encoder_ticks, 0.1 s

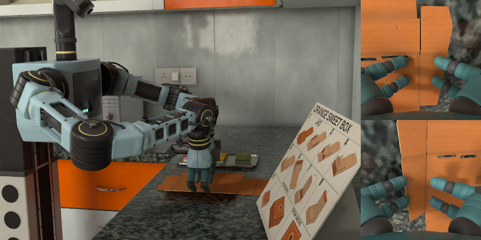R joints 63 36 -68 97 76 -87 -34, 480 -90 877, 0 23 -97, 0 97 23, 31, tips 19 -26 111, 19 21 108, -19 21 108, -19 -26 110. L joints 67 28 -78 97 68 -97 -24, 456 89 858, 0 8 -100, 0 100 8, 36, tips 19 26 110, 19 -26 110, -19 -26 111, -19 26 111. Torso joints 672. Base. Camera 724 -1338 1283, -23 96 -16, 97 23 -2
2762,2452,1277,3155,2912,1058,1663,31,19,-26,111,19,21,108,-19,21,108,-19,-26,110,2815,2370,1166,3156,2827,939,1775,36,19,26,110,19,-26,110,-19,-26,111,-19,26,111,672,0,0,2048

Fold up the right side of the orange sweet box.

2768,2441,1293,3155,2932,1060,1670,30,19,-24,109,19,22,108,-19,22,108,-19,-24,109,2812,2363,1158,3145,2822,940,1776,43,19,26,111,19,-38,115,-19,-33,115,-19,26,111,672,0,0,2048
